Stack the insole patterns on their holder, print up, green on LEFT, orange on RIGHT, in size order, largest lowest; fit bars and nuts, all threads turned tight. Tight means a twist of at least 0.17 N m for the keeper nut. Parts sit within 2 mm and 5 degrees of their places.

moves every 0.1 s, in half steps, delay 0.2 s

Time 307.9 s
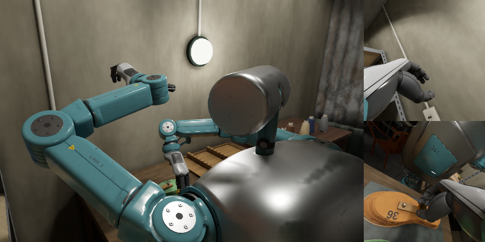C518 R496633441500600499546499411014t515531624i524558625m506563625e547584464 L450541459452555569550581470032t515476625i524430625m506430625e436554368

R473514473501480501500
R490508491501492501500
hold
R500502500
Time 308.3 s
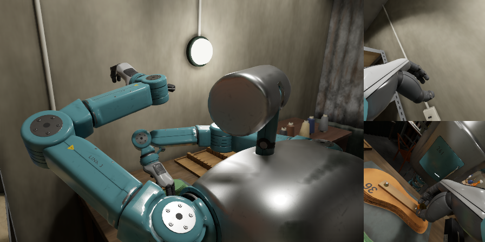C518 R486636432500600500566500425014t515531624i524558625m506563625e536585452 L450541459452555569550581470032t515476625i524430625m506430625e436554368

hold
hold
R501502501
R504504501
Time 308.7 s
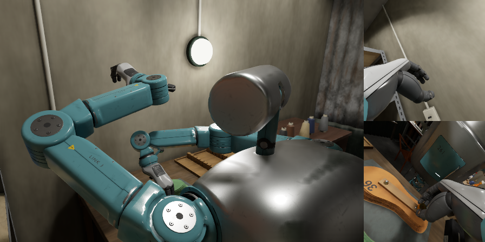C518 R486636432500600500566500425014t515531624i524558625m506563625e536585452 L450541459452555569550581470032t515476625i524430625m506430625e436554368

R507506501
R509508502
R506506502
R504504501
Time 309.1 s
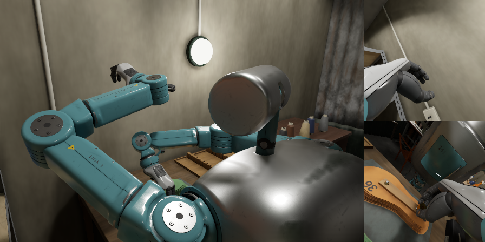C518 R488638432500600500566500425014t515531624i524558625m506563625e537586454 L450541459452555569550581470032t515476625i524430625m506430625e436554368

R500506500
R500508500
R500508500
hold
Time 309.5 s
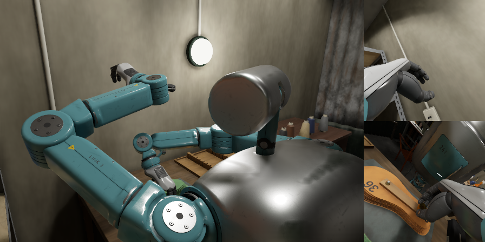C518 R488639432500600500566500425014t515531624i524558625m506563625e538587454 L450541459452555569550581470032t515476625i524430625m506430625e436554368

hold
hold
R499502499500548500500
R499500499500596500500e567504570
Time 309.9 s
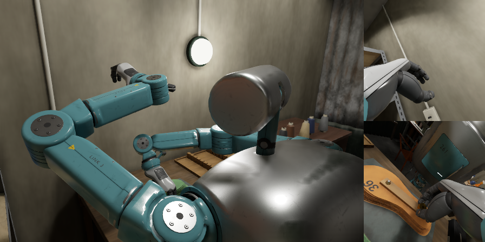C518 R488639432500600500566500425014t515531624i524558625m506563625e538587454 L450541459452555569550581470032t515476625i524430625m506430625e436554368

R499500499500618500500
R496500499500620500500t501514496m500492497e595496574
R496500499499622501500
R496500499499618501500e587468550
